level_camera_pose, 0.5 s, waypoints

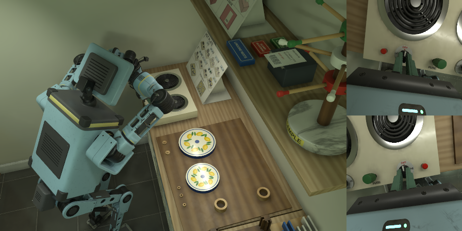R -208 1313 1442, 33 94 8, 24 0 -97, 10. L -260 1314 1650, 33 94 9, 25 1 -97, 10. Base. Camera 1420, -4 70 71, 100 6 0
R448828611533594508524500403010 L435829663533594509525501403010 B500500500

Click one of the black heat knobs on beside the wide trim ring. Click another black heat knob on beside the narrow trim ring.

R448831611533594508524500403000 L435831663533594509525500403000
